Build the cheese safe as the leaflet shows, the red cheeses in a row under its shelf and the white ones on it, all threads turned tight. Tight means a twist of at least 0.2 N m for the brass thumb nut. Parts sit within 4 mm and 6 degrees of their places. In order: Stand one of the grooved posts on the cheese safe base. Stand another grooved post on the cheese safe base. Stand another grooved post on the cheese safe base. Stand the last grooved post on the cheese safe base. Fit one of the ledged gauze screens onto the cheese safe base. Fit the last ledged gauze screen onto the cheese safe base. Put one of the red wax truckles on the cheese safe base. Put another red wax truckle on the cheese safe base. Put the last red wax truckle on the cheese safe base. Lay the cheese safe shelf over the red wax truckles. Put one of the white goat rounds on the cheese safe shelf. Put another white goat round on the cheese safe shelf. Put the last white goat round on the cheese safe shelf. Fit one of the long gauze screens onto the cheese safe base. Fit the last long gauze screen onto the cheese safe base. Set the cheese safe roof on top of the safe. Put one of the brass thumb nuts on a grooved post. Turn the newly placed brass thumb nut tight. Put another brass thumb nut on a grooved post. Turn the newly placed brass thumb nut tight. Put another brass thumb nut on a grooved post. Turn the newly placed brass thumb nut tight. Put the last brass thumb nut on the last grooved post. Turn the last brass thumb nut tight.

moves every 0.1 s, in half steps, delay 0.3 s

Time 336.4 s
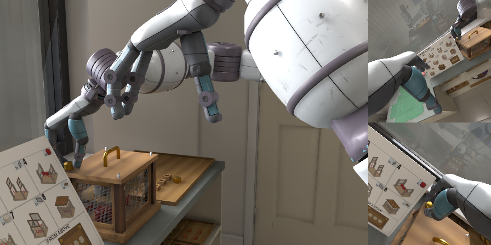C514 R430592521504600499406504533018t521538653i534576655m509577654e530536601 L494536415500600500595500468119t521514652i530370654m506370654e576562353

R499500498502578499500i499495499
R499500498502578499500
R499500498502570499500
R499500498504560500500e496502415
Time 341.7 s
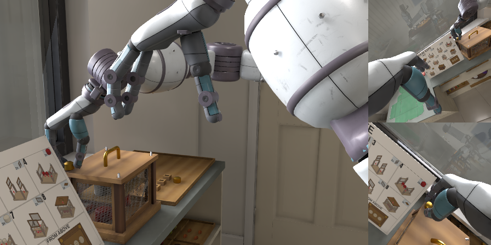C514 R430592521504600500403504523019t521536653i534575655m509577654e530536603 L494536415500600500595500468119t521514652i530370654m506370654e576562353

R500500500502576499500t502509498i499495498m500495498
R500500500502578499500
R499500498502578499500
R499500498504572498500e491504404
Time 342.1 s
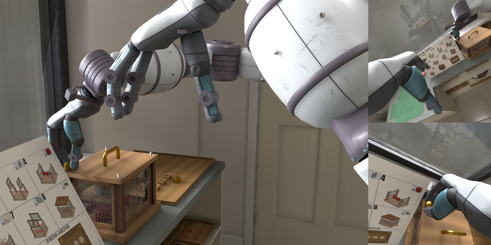C514 R430591521504600497422504562017t521539653i534577655m509578655e528535594 L494536415500600500595500468119t521514652i530370654m506370654e576562353

R502500499504560498500
R502498499502540499500t501505499i500498500m500498500
R500498500502518499500t499500500i500500501m500500501
R501498502502494499500t500499500i500501500m500501500
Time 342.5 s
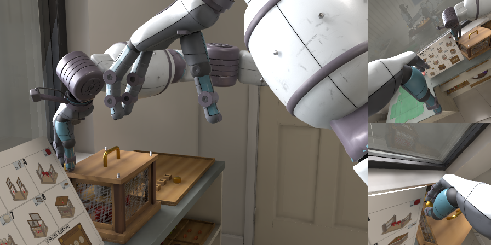C514 R430592521503600496465504594017t521539653i534576654m509578654e525536575 L494536415500600500595500468119t521514652i530370654m506370654e576562353

R500498500501472502500
R501498502501452502500t500499500i500501499m500501499
R501498502500434500500t500499500i500501500m500502500e508486583
R501500502499424498500t500497500i500503500m500504500
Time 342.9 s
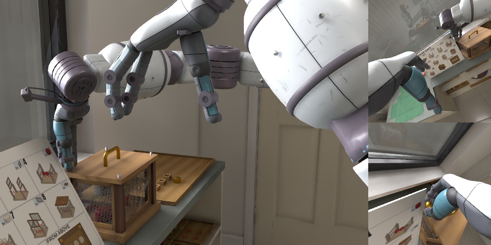C514 R430591521503600497472504596020t521538654i534578655m509579655e525537569 L494536415500600500595500468119t521514652i530370654m506370654e576562353

R499500503498422501500m500503500e513492590
R499500503498424501500m500501500
R501498502497424499500
R500500500497428499500t500506500i500496500m500496500e519512572
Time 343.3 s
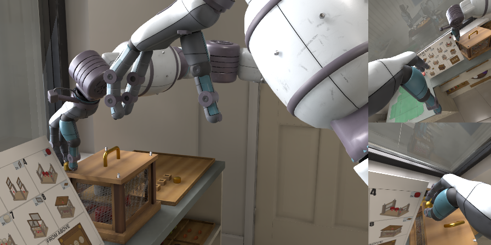C514 R430591521504600499430503571024t521536654i534580655m509582655e526534584 L494536415500600500595500468119t521514652i530370654m506370654e576562353

R500502500496440502500i500495500m500495500
R500502500496460502500t500506500i500495500m500495500
R498500501497482499500t500500499i500499500m500495500
R498500501497506499500t500504498i499498499m500499499
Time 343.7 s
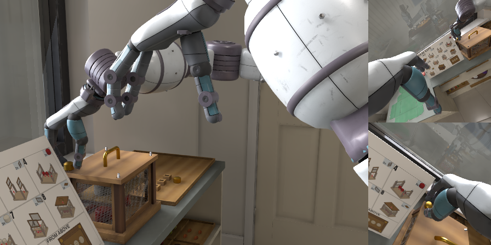C514 R430591521504600501402504521020t521538654i534578655m509579655e530536603 L494536415500600500595500468119t521514652i530370654m506370654e576563353

R499502498498528501500t500509498i499497499m500498499e494490481
R501502497500550500500t501511498i499497499
R500500500502566499500t502509498m500498499
R499500498502574499500m500497498e482490425
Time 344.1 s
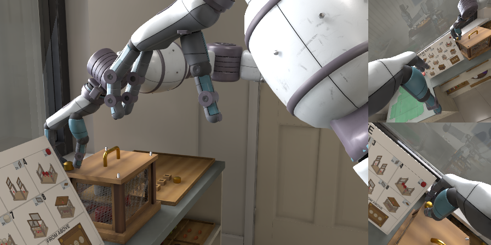C514 R430592521504600500402504519019t521538653i534577655m509577655e531537605 L494536415500600500595500468119t521514652i530370654m506370654e576562353

R499500498502576499500t502509498i499496499m500496498
R499500498502578499500i499495498
R500500500502578499500e488502406
R502500499502572499500i499495499
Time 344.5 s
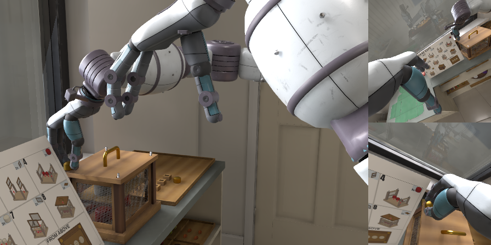C514 R430592521504600498422505563018t521540653i534577655m509578654e528535594 L494536415500600500595500468119t521514652i530370654m506370654e576562353

R502500499504560498500
R500500500504540498500t501505499i500498500m500498500
R500498500503518501500t499500500i500500499m500499500
R500498500t500499500m500501500
